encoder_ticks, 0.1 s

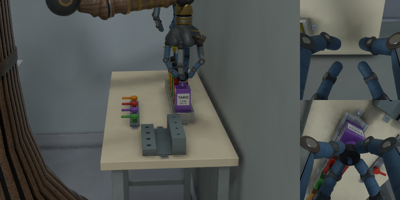R joints 7 16 -25 81 6 -95 -146, 640 -125 179, 0 0 -100, -96 28 0, 30, tips 0 -25 178, 25 0 178, 0 25 178, -25 0 178. L joints 26 15 -10 90 3 -105 -61, 618 412 247, -1 0 -100, -70 71 0, 50, tips 0 35 178, 35 0 178, 0 -35 178, -35 1 178. Torso joints 713. Base. Camera 458 -1734 656, 3 94 -34, 100 -4 -1
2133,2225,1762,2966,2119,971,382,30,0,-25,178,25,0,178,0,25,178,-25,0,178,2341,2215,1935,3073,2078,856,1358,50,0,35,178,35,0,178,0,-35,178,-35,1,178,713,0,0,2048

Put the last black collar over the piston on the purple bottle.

2132,2226,1762,2958,2119,980,382,16,0,-15,173,9,0,170,0,9,170,-9,-1,170,2341,2215,1935,3073,2078,856,1358,50,0,35,179,36,0,178,0,-35,178,-35,0,178,713,0,0,2048
